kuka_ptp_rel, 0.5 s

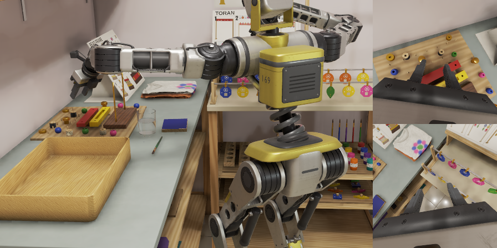R joints 93 57 -69 124 -102 84 47, 457 -176 235, 56 19 -81, 33 -95 0, 60. L joints 118 79 -125 92 -114 53 49, 528 532 123, 58 28 -76, 43 -90 0, 44. Torso joints 316. Base. Camera -1351 893 591, 88 -37 -31, -40 -92 -4

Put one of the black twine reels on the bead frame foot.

R: PTP_REL {A1 0.01, A2 0.06, A3 0.03, A4 0.08, A5 0.02, A6 0.00, A7 0.03}
L: PTP_REL {A1 -15.92, A2 -15.42, A3 1.91, A4 -25.65, A5 17.41, A6 -18.99, A7 -18.49}
L: GRIP(41.0)
